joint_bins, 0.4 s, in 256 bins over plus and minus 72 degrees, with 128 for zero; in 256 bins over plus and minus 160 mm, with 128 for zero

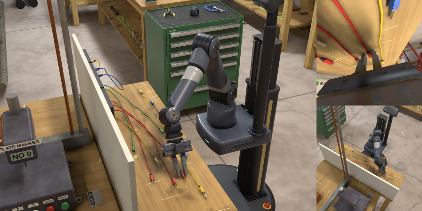R joints -36 36 83 40 46 -78, 443 405 18, 0 57 -82, -100 2 1, 18. Torso joints 426. Base. Camera 890 1478 1051, -27 -80 -53, -94 33 -3

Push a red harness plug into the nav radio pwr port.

128 129 129 129 127 126 33 128 128 128 128
